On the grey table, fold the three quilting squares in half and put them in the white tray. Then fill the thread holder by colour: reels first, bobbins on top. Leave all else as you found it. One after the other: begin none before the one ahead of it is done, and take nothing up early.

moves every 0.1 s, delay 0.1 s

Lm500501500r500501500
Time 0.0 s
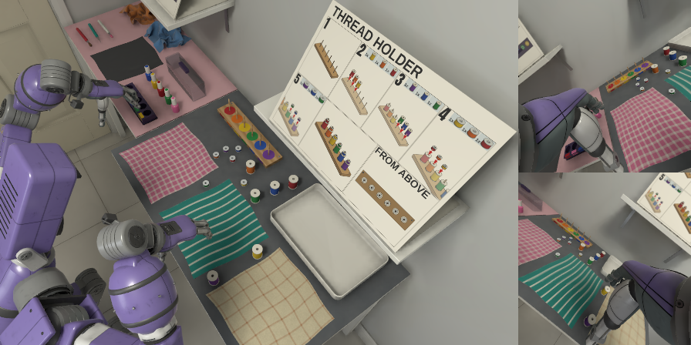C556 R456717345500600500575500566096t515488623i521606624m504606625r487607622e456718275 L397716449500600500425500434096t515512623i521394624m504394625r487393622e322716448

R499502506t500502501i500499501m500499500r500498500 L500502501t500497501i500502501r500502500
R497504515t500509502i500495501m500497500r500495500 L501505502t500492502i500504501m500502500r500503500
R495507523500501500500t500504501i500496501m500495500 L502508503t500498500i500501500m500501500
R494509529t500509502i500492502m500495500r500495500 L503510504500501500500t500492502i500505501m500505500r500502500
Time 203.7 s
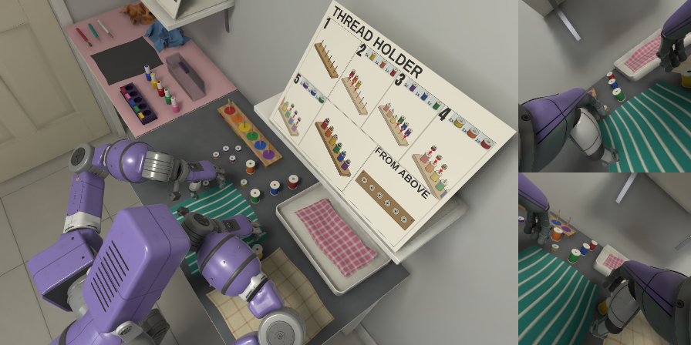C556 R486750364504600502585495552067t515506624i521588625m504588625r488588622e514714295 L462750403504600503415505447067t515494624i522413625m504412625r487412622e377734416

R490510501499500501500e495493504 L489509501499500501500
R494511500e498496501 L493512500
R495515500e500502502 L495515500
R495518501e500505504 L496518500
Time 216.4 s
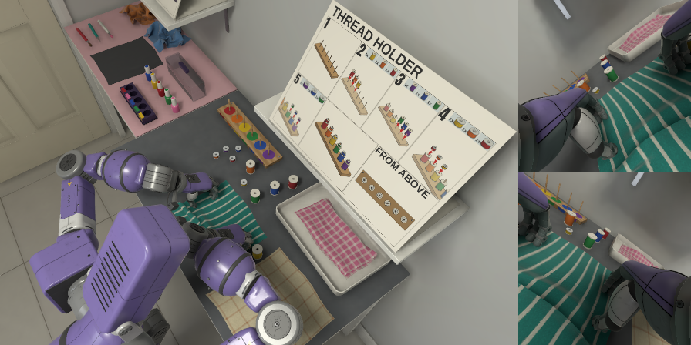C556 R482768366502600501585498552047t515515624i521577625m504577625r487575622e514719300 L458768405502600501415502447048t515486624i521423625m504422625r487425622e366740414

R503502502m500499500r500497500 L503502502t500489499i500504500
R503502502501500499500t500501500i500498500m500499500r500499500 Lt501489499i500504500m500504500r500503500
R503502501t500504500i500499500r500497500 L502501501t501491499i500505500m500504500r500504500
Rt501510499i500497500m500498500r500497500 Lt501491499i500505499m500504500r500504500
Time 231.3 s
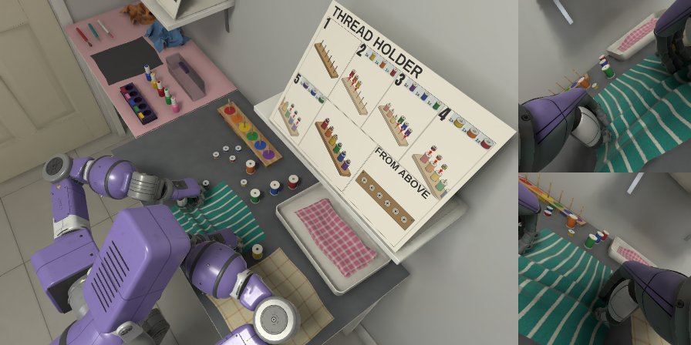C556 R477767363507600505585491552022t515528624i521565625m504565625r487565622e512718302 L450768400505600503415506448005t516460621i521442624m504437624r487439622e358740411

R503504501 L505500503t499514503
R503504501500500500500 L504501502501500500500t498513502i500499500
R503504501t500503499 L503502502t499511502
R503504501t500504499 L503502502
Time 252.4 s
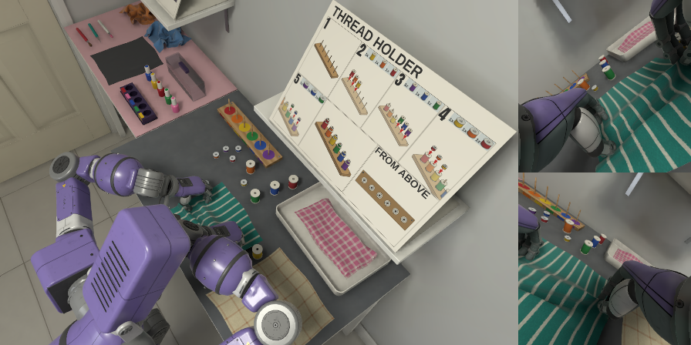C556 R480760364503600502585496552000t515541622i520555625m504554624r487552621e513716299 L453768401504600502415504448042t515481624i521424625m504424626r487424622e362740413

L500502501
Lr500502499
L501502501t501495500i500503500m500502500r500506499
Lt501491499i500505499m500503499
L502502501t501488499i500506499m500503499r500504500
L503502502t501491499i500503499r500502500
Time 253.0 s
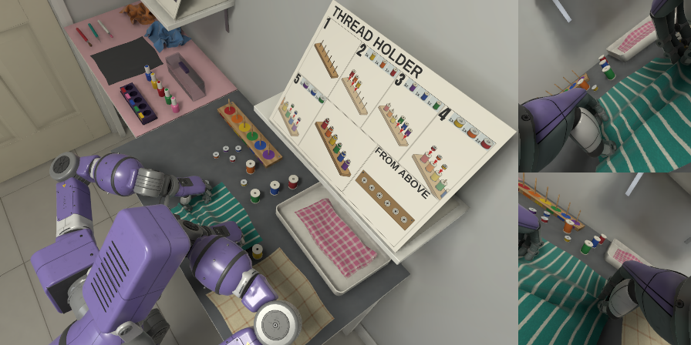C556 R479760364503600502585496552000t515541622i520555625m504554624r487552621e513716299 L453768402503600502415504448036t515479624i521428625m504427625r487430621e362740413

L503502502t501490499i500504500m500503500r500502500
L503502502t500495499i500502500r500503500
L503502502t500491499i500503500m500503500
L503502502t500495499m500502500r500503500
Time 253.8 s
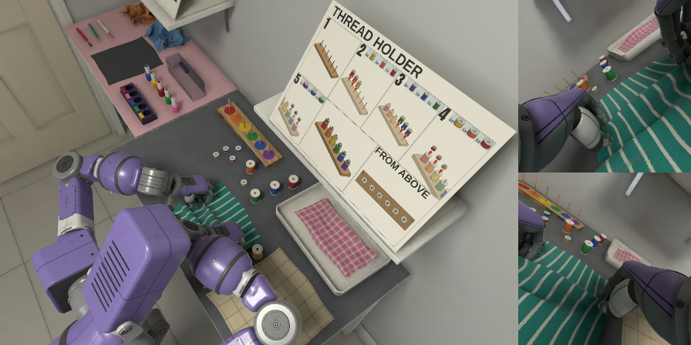C556 R480760364503600502585496552000t515541622i520555625m504554624r487552621e513716299 L456768403503600502415504448016t516466622i521436624m504434624r487436621e364741413

L501500501i500502500
Li500502500
L500500500t500498500i500503500m500503500r500502500
Lt500498500r500502500
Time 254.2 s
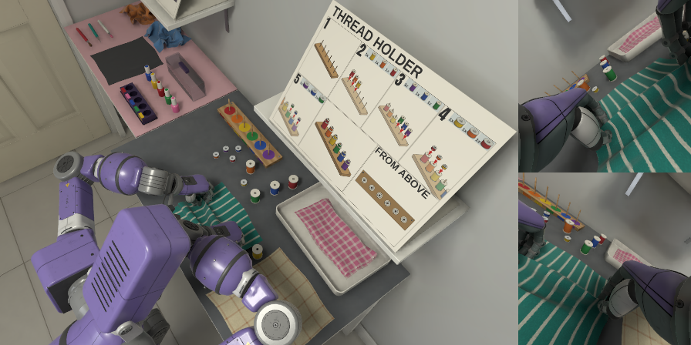C556 R480760364503600502585496552000t515541622i520555625m504554624r487552621e513716299 L456768403504600502415504448010t516462622i521439624m504436625r487438621e364741413

Lt500497500i500502500r500502500
Lt500499500m500502500r500503500
Lt500502501
Lt500503501i500499500r500502500
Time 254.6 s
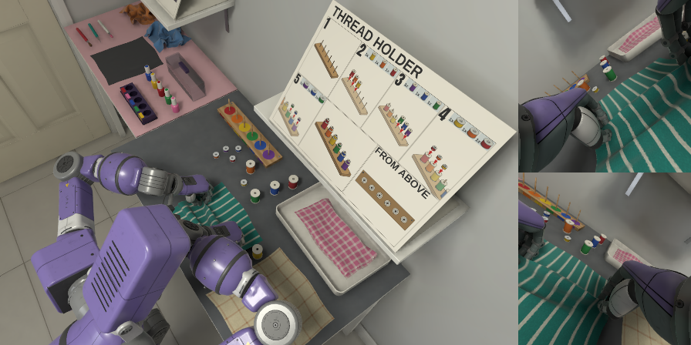C556 R480760364503600502585496552000t515541622i520555625m504554624r487552621e513716299 L456768403504600502415504448006t516461622i521441624m504439625r487441621e364741413

Lt499504501i500499501
Lr500501500
Lt499504501
Li500499500m500499500
L501501500t500501501m500500501
Lt500497499i500502499m500501500
L501501501t501493498i500505499m500503499
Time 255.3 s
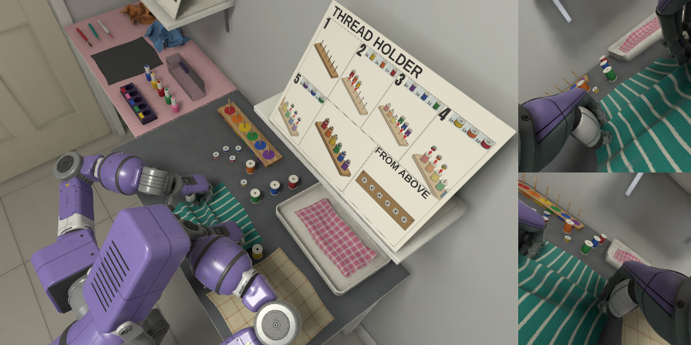C556 R480760364503600502585496552000t515541622i520555625m504554624r487552621e513716299 L456768403504600502415504448010t515464623i521439625m504439625r487443621e364741413

L502501501t501492498r500501500
hold
L501500501i500503499m500502500r500501500
L501500501t500497499r500501500
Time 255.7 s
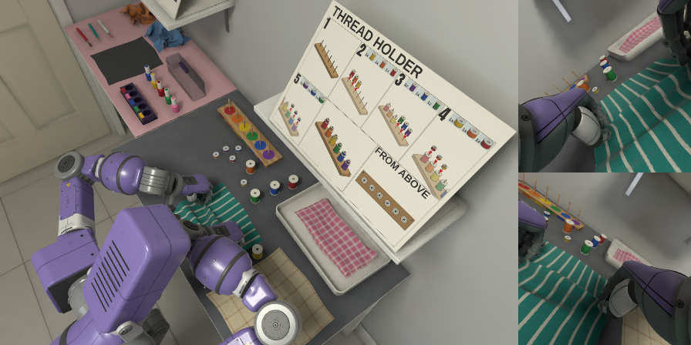C556 R480760364503600502585496552000t515541622i520555625m504554624r487552621e513716299 L457768403504600502415504448000t516458622i521443624m504442624r487444621e365741414

Lr500501500
Lt500497499i500503499r500502500
Lm500501500
hold
Lt500496499
Li499504499
hold
L501500501m500501500
L501499501
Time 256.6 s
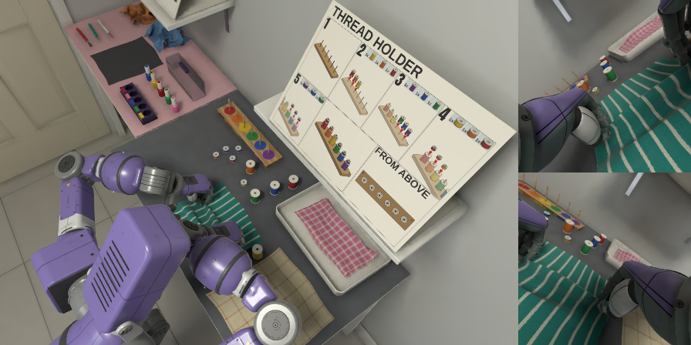C556 R480760364503600502585496552000t515541622i520555625m504554624r487552621e513716299 L457768404504600502415504448000t516458622i521443624m504444624r487446621e365741414

L500497500r500501500
L500497500t500495499
L500497500
Rt501506498 L500496500i500505499m500501500
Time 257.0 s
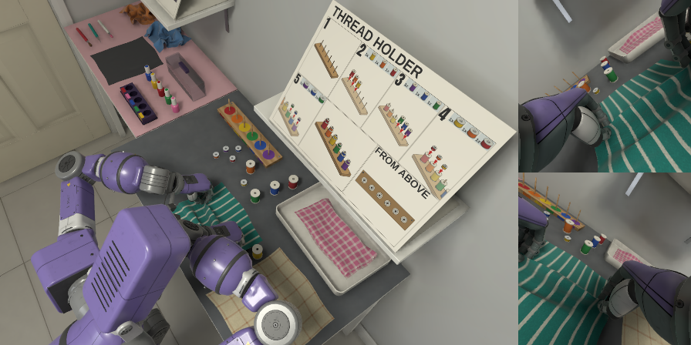C556 R480760364503600502585496552000t515541622i520555625m504554624r487552621e513716299 L457767404504600502415504448000t516457622i520443624m504445624r487447621e365741414

R500499500 L500495500r500501500
R500498500 L500494500t501495498i500506498m500502499
R500497500 L500493499i500506498r500501500
R500497500 L500492499
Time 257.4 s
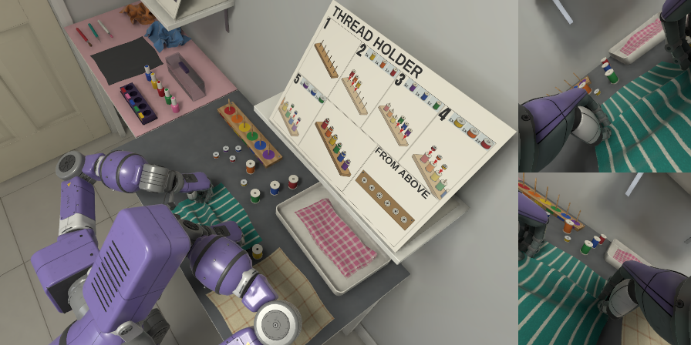C556 R480760364503600502585496552000t515542623i520555625m504554624r487552621e513716299 L457765404504600502415504448000t516457623i521444625m504446624r487448621e366741414

R501497500500500499500 L500491500t500494498
R501497500 L500491500
R500497501 L500491499
R500497501 L500491499
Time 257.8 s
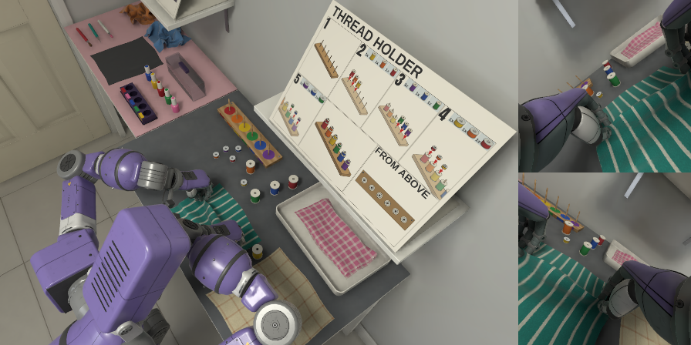C556 R480758364504600502585495552000t515542623i520555625m504554624r487552621e512715299 L457762404504600502415504448000t516457623i521444625m504446624r487448621e367740414

R500497500501500500500 L500491499
R500497500 L500492500501500499500
R500497500 L500493500
R500497501 L500495500
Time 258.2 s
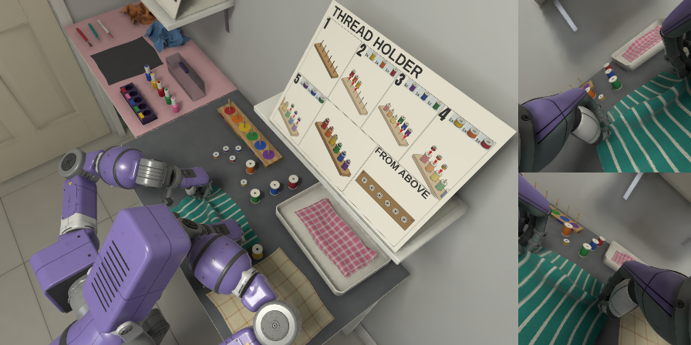C556 R480757365504600503585495552000t515542623i520555625m504554624r487552621e512714299 L457758403504600503415505448000t516457623i521444625m504446624r487448621e368739415

L500496500
hold
hold
hold
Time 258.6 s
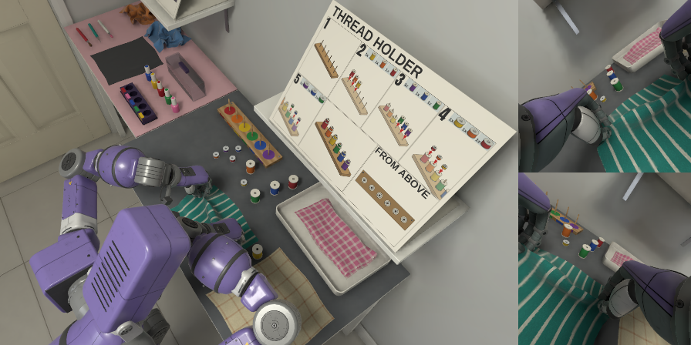C556 R480756365504600503585495552000t515542623i520555625m504554624r487552621e512714299 L457756403505600503415506448000t516457623i521444625m504446624r487448621e369738415

hold
L499502499
R500501500 L499504499
R500502500 L499506499
R500502499 L498507499
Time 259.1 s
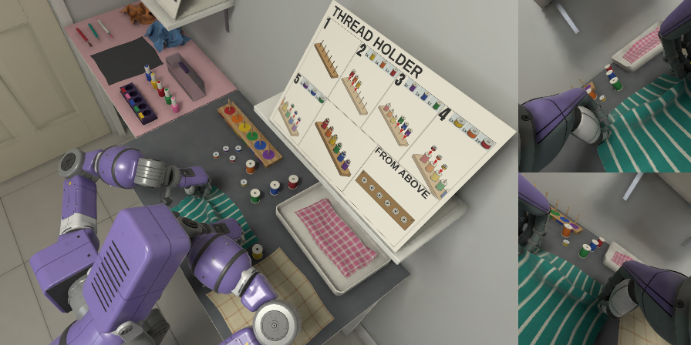C556 R480757365504600503585495552000t515542623i520555625m504554624r487552621e512714299 L457757403505600503415506448000t516457623i521444625m504446624r487448621e368739415

R500502499 L498507499
R499503500 L498507499
R499503500 L498508499
R500503500 L498508499
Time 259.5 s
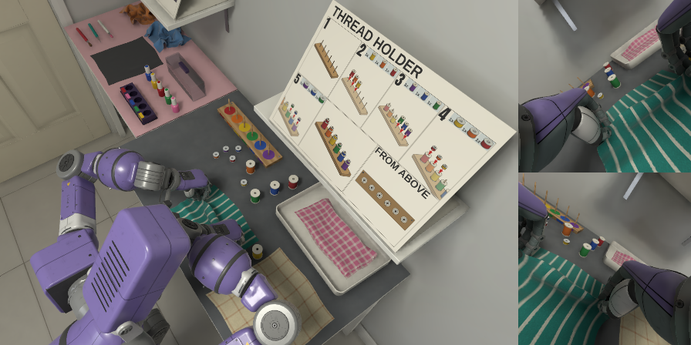C556 R480758365504600503585495552000t515542623i520555625m504554624r487552621e512714299 L456760403505600503415506448000t516457623i521444625m504446624r487448621e367739414

R500502500 L498507499
R500502500 L498507499
R499502500 L498506500
R500502499 L499505500
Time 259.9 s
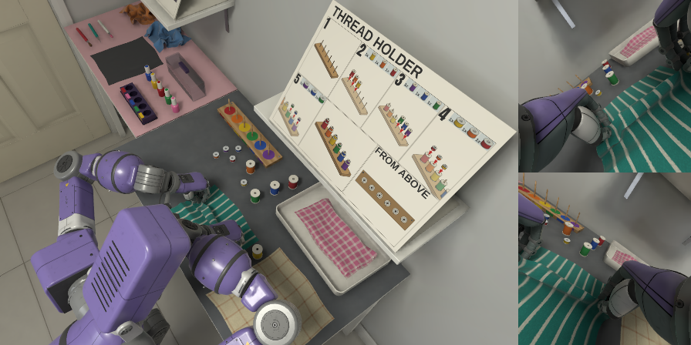C556 R480759365504600503585495552000t515542623i520555625m504554624r487552621e512715299 L455764402505600503415506448000t516457623i521444625m504446624r487448621e365740414

R500502499 L499503499
R500501500 L499503499
hold
hold
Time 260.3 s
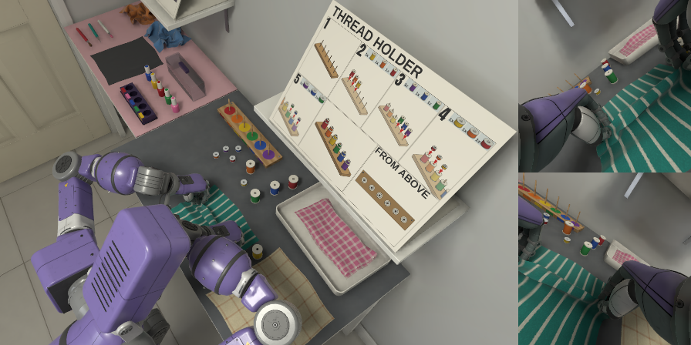C556 R479759365504600503585495552000t515542623i520555625m504554624r487552621e512715299 L455765402505600503415506448000t516457623i521444625m504446624r487448621e364741413

Lt500495498
L499499500499500501500
L498499500499500502500t500498499i500504499m500499501r500499500
L498498499499500502500t499504501i500499500m500496501r500494501
L498498499499500502500t499510501i500494500m500492501r500491500
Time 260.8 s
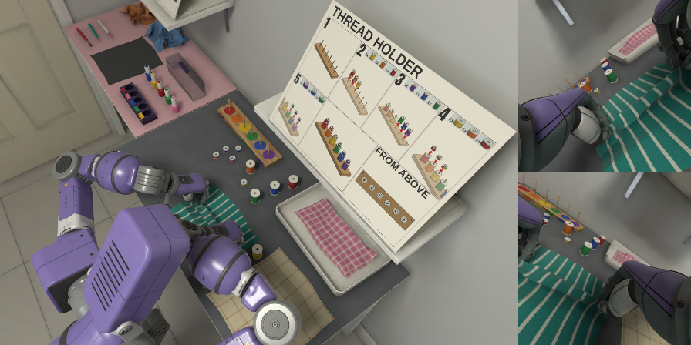C556 R479759365504600503585495552000t515542623i520555625m504554624r487552621e512715299 L454765402503600502415504448000t516458623i521444625m504446624r487448621e364740413

L497498499498500502500t499508502i500496501m500495501r500493500
L497498499t500510501i500492501m500493501r500491500
L498498499500500501500t500504500i500497500m500497500r500496500
L498497499500500501500t500507500i500494500m500493500r500493500
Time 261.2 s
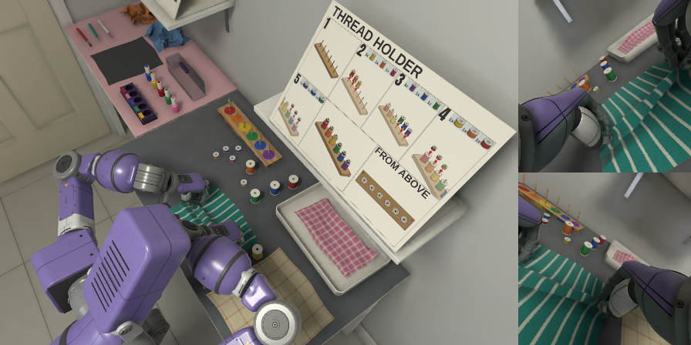C556 R479759365504600503585495552000t515542623i520555625m504554624r487552621e512715299 L453764401501600500415501448014t515467624i521438626m504439625r487439621e364740413

L498496498t500502500i500499500m500499500r500499500e499496500
L498496499t500506500i500494500m500494500r500494500e499494499
L499496499t500502500i500498500m500498500r500498500e499497500
L499496499t500506500i500494500m500494500r500494500
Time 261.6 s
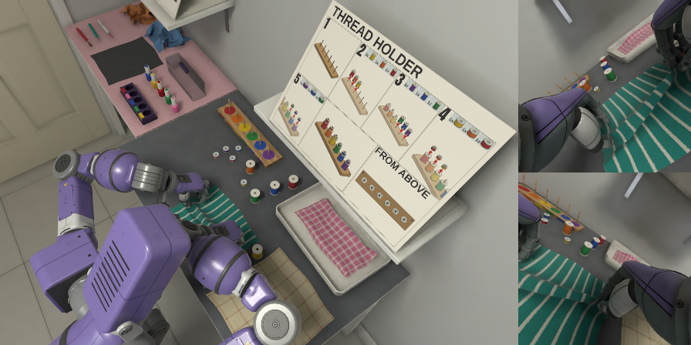C556 R479759365504600503585495552000t515542623i520555625m504554624r487552621e512715300 L452763401500600500415500448024t515473624i521434626m504434625r487433622e364739413

L499497499
hold
L500499500
hold
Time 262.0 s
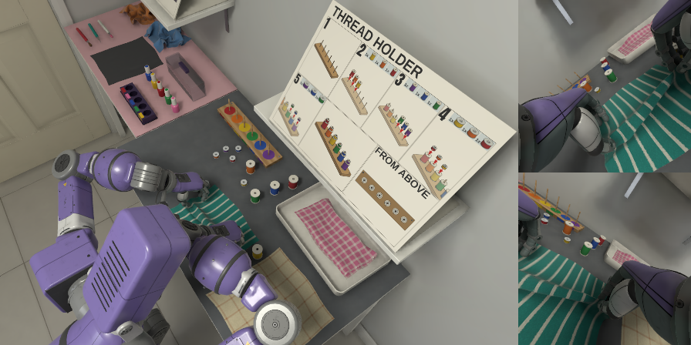C556 R479759365504600503585495552000t515542623i520555625m504554624r487552621e512715299 L452761400500600500415500448035t515478624i521428626m504428625r487427622e364738413

hold
L500501497500500499500t500503500i500498500m500498500r500498500
L501502494
L502503491501500499500t500505500i500495500m500495500r500495500
L502504490501500498500t500502500i500498500m500498500r500498500
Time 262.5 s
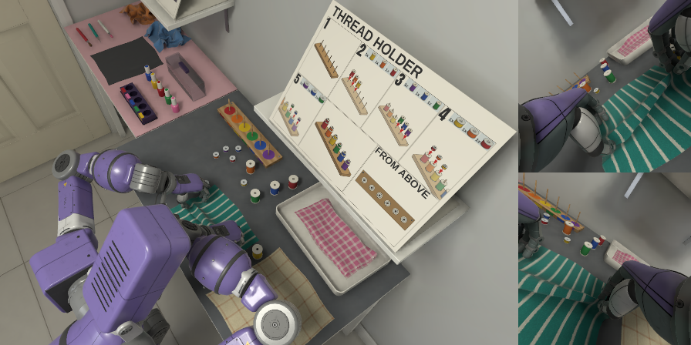C556 R479759365504600503585495552000t515542623i520555625m504554624r487552621e512715299 L452762399501600500415501448040t515481624i521426626m504426625r487425622e364738413

L502505491501500498500t500504500i500496500m500496500r500496500
L502505493i500498500
L502505494
L502505496t501500500m501500500r501500500
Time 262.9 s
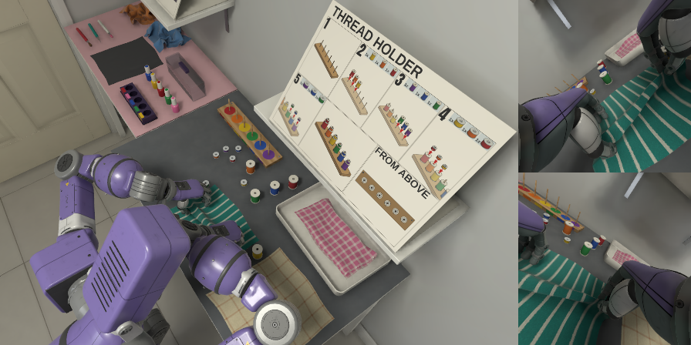C556 R479759365504600503585495552000t515542623i520555625m504554624r487552621e512715300 L453764395503600502415503448048t514485624i521422626m504422625r487421622e365739414

L502506498r500501500
L502507498m500501500
L501506498
L501506499t500499500i500501500
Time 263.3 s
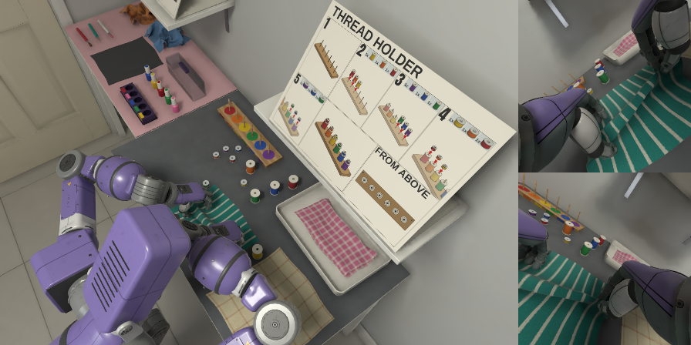C556 R479759365504600503585495552000t515542623i520555625m504554624r487552621e512715300 L454766394503600502415503448048t515485624i521422626m504422625r487422622e367740414

L501505499
hold
hold
Li500501500r500502500
L501501500t500495500i500503500m500502500r500507500
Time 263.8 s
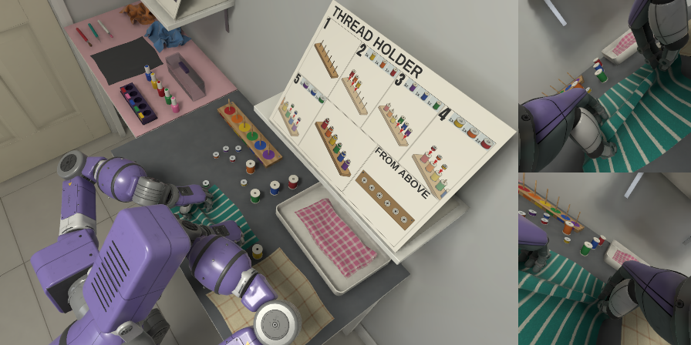C556 R479759365504600503585495552000t515542623i520555625m504554624r487552621e512715300 L454768394503600502415503448047t515484624i521423626m504422625r487422622e367740414

L501501501t501491499i500506499m500503499
L502501502t501487498i499507498m500504499
L503501503t501488498i499506499m500504499r500503500
L503500502501500499500i500504500m500504500r500503500
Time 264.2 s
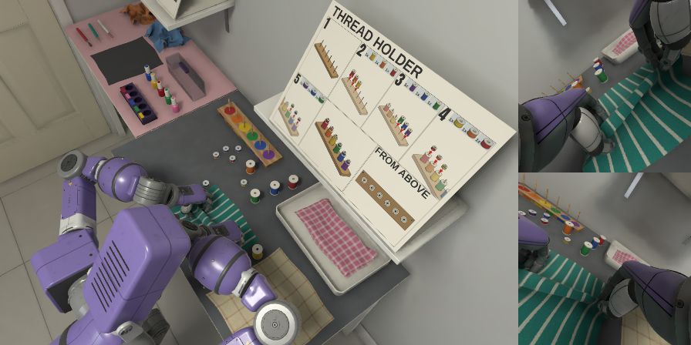C556 R479759365504600503585495552000t515542623i520555625m504554624r487552621e512715299 L455768394503600502415503448032t515474623i521430624m504426624r487429622e367741414

L502500502t500495500i500504500m500504500r500504500
L502500502i500504500m500503500
L503500503t500496500i500504500m500504500r500504500
L502500503t500496500i500504500m500504500r500504500
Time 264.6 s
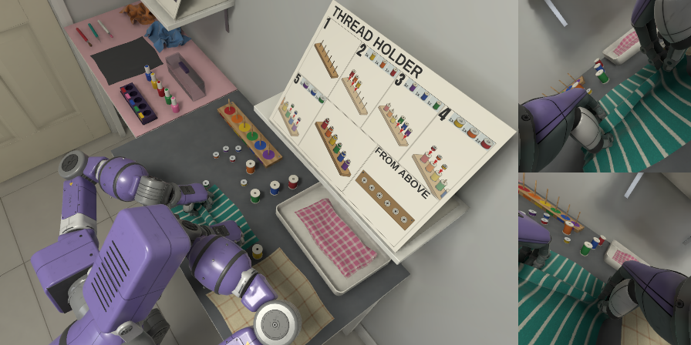C556 R479759365504600503585495552000t515542623i520555625m504554624r487552621e512715299 L456768395504600502415504448021t516468623i521435624m504430624r487433622e367741414

L501500503t500496499i500504499m500504500r500504500
L501500503t500496499i500504499m500504500r500504500
L501500503t500496499
L500500504500500499500i500503500m500502500r500502500
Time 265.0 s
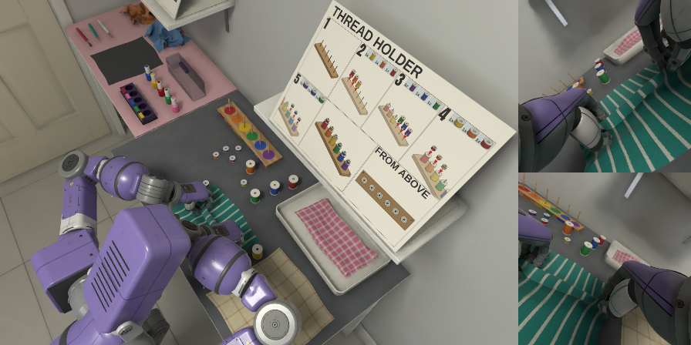C556 R479759365504600503585495552000t515542623i520555625m504554624r487552621e512715299 L456768397504600502415504448012t516464622i521439624m504436624r487438622e368741414

L500500504m500502500r500502500
L500500503t500497500i500503500r500502500
L500500502m500502500r500502500
Lt500497500i500503500m500502500r500502500
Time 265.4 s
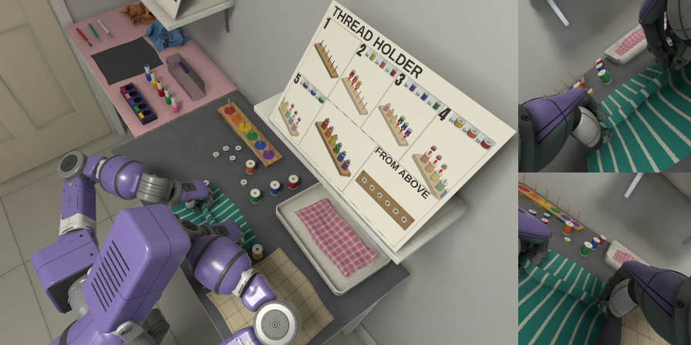C556 R479759365504600503585495552000t515542623i520555625m504554624r487552621e512715300 L457768398505600502415505448007t516461622i521441624m504438624r487440622e367741414

Lm500502500r500502500
Lt500499500r500503500
Lt500501501i500501500m500501500
Lt499502501r500502500
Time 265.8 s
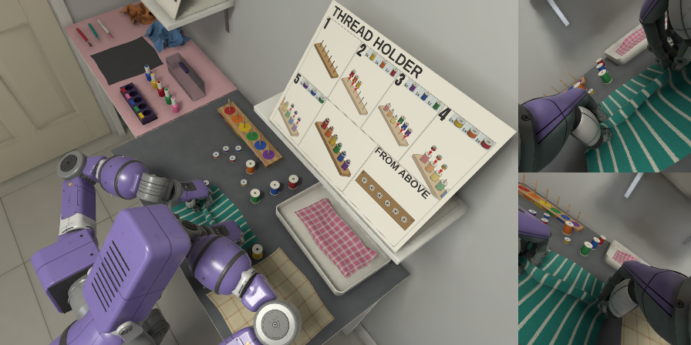C556 R479759365504600503585495552000t515542623i520555625m504554624r487552621e512715300 L457768398505600502415505448004t516461622i521442624m504440624r487443622e366741414

Lt499503501
Li500500501r500501500
Lt500502501r500501500
hold
Lm500501501r500501500
Lr500502500
Lt500495499i500503499m500503500
L501501501t501491497i500506498m500504499
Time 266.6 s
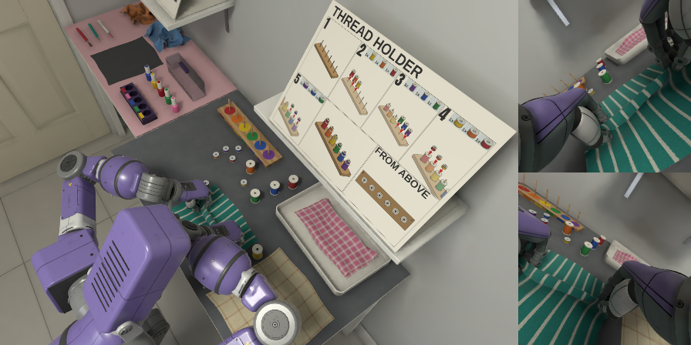C556 R479759365504600503585495552000t515542623i520555625m504554624r487552621e512715300 L456768398505600502415505448007t515464624i521442626m504441625r487446622e366741414

Lt501490497i500507498r500501500
L501500501m500503499
L501500501t500493498r500501500
L502501501t500493498i499506498
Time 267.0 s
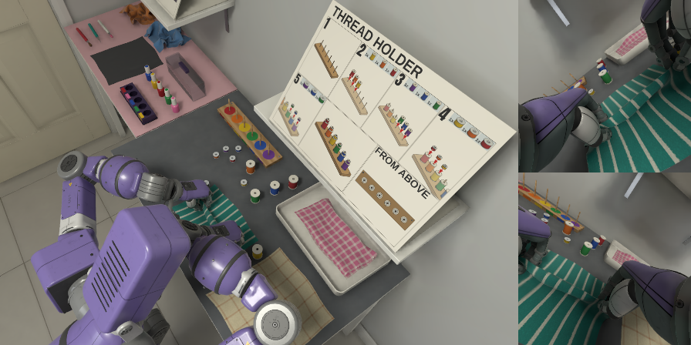C556 R479759365504600503585495552000t515542623i520555625m504554624r487552621e512715299 L457768398505600502415505448000t516459623i521444625m504444625r487448622e367741414

Lr500501500
hold
Lt501493497i500506498
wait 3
Lm500502499
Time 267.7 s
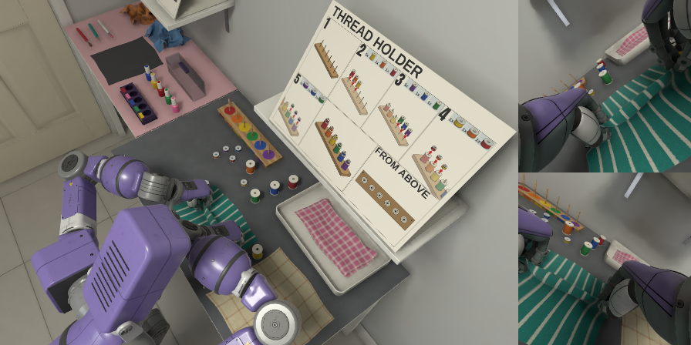C556 R479759365504600503585495552000t515542623i520555625m504554624r487552621e512715300 L457768399505600502415505448000t516459623i521445625m504444625r487449622e367741414

L500500500
L500499500
L501498500
L500497500
L500496500
L500496500
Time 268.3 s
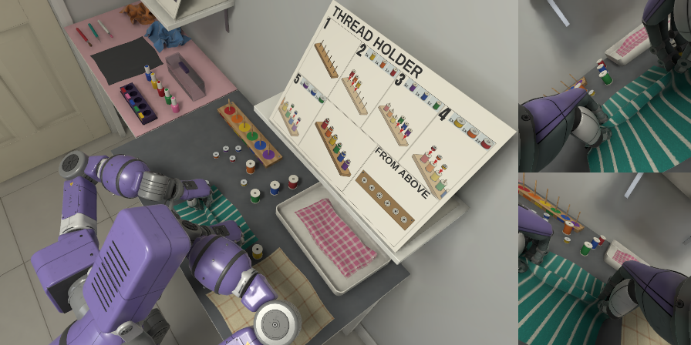C556 R479759365504600503585495552000t515542623i520555625m504554624r487552621e512715299 L457767399504600502415505448000t516459623i521445625m504445624r487449622e368741414

L501495500
R500499500 L500494500
R500498500 L500493500
R500497500 L500492500
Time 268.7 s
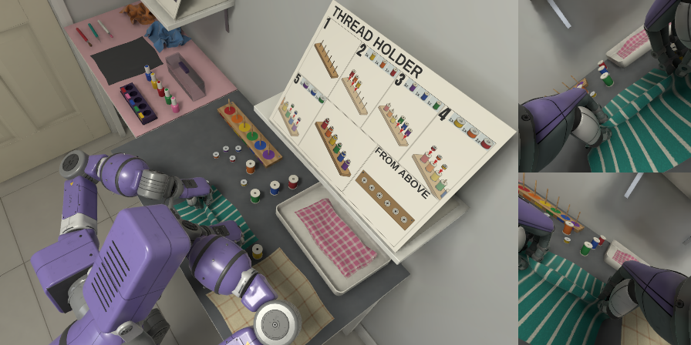C556 R479759365504600503585495552000t515542623i520555625m504554624r487552621e512715299 L458765399505600502415505448000t516459623i521445625m504445624r487449622e368741415

R500497500 L501492500
R500497500 L501491500
R500497501 L500491500
R500497501 L500491500
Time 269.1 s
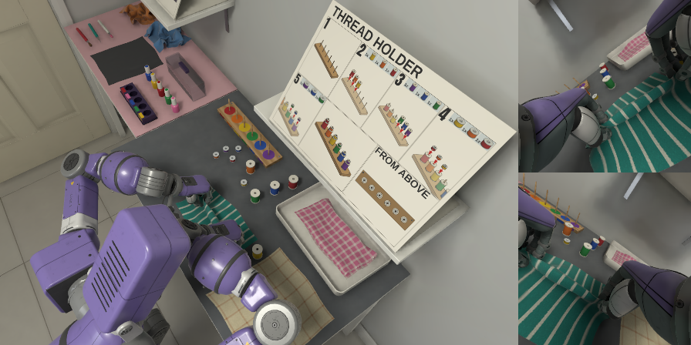C556 R479758365504600503585495552000t515542623i520555625m504554624r487552621e512715299 L458761399505600502415505448000t516459623i521445625m504445624r487449622e370740415

R500497500 L501492500
R501497500 L501492500
R501497500 L500493500
R500497500 L500494500
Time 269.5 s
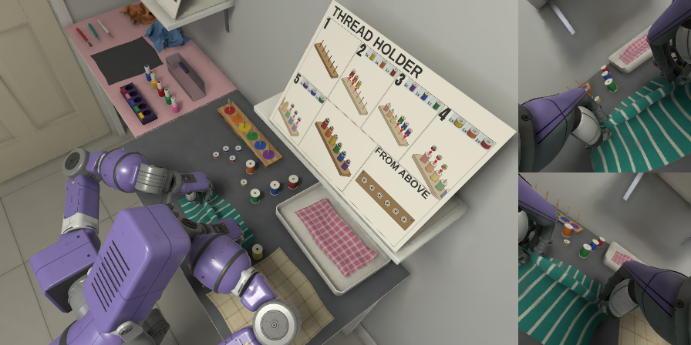C556 R480757365504600503585495552000t515542623i520555625m504554624r487552621e512714299 L458758399504600502415505448000t516459623i521445625m504445624r487449622e371739415

L501495500
hold
hold
hold
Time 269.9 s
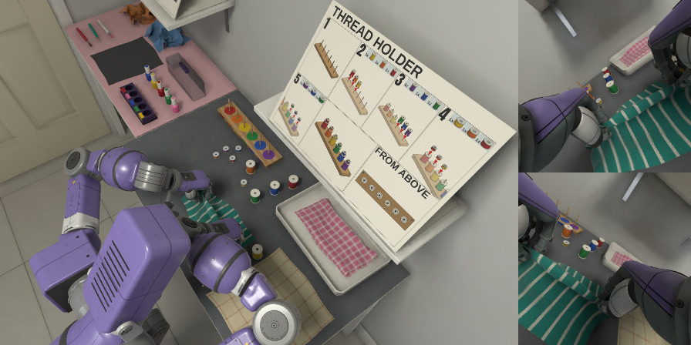C556 R480756365504600503585495552000t515542623i520555625m504554624r487552621e512714299 L458756399505600502415505448000t516459623i521445625m504445624r487449622e372738416

R500497501 L500498500
R500495501 L500495500e500495500
R500492500 L500492501
R501491500 L501491501
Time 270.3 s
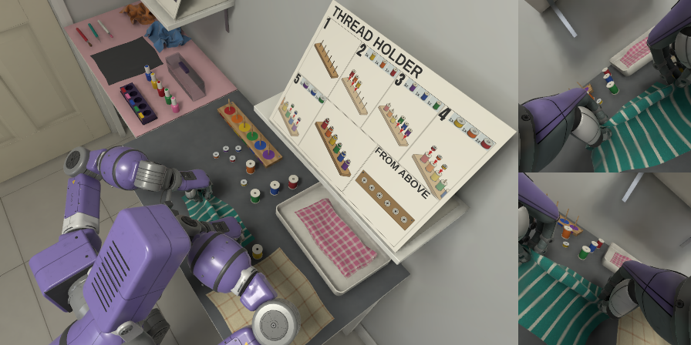C556 R480754365504600503585495552000t515542623i520555625m504554624r487552621e512713299 L458754399505600502415505448000t516459623i521445625m504445624r487449622e372737416

R502490500 L501489500
R501489501 L502488501
R501487501 L502487501
R501486501 L502487501
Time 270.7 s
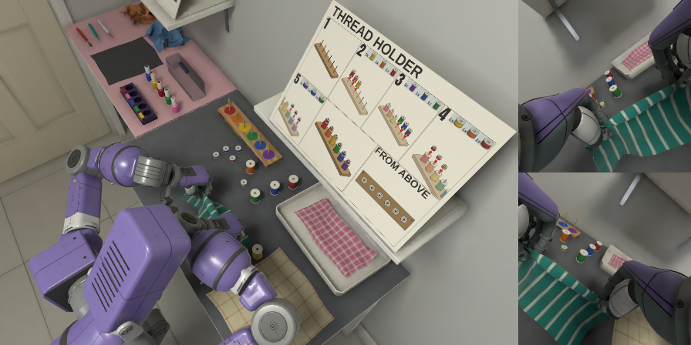C556 R480750365504600503585495552000t515542623i520555625m504554624r487552621e511711299 L459750399504600502415505448000t516459623i521445625m504445624r487449622e374736416

R502486501 L502486501
R502486501 L502486502
R502486501 L503486502
R503487501 L503487501
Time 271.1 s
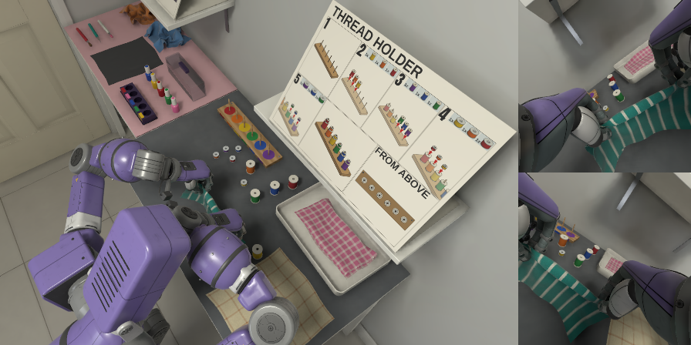C556 R481744366504600503585495552000t515542623i520555625m504554624r487552621e510708298 L460744400505600502415505448000t516459623i521445625m504445624r487449622e377734416

R504487502500500499500 L504487502501500500500
R505487503 L506486504501500499500
R508486505501500499500 L508486505501500498500
R510485506501500498500 L510485506501500498500
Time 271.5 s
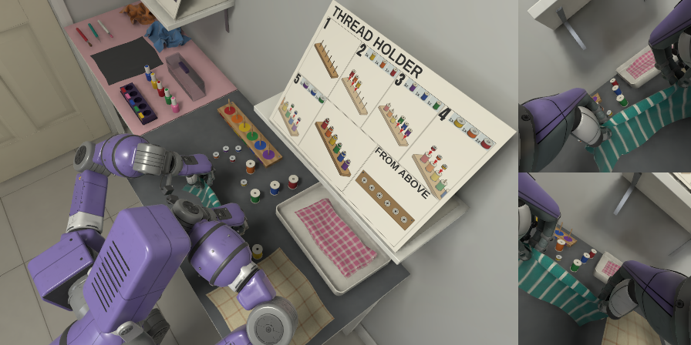C556 R483738367505600503585494552000t515542623i520555625m504554624r487552621e509706297 L462738401505600503415506448000t516459623i521445625m504445624r487449622e381731416

R512484507502500497500 L512485507502500498500
R513484508502500497500 L513485507502500497500
R514485508502500497500 L514485507502499497500
R514486507502500497500 L514485508502500497500
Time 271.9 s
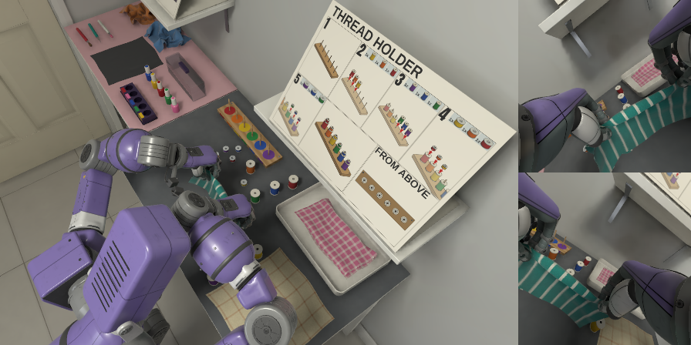C556 R488731370509599506585490552000t515542623i520555625m504554624r487552621e508704296 L467731404509599505415510448000t516459623i521445625m504445624r487449622e386729417

R514487507502500497500 L513487508502500497500e508493499
R512489507 L511489506
R509492505501500498500 L509491505501500498500
R507494504501500498500 L507494504501500498500
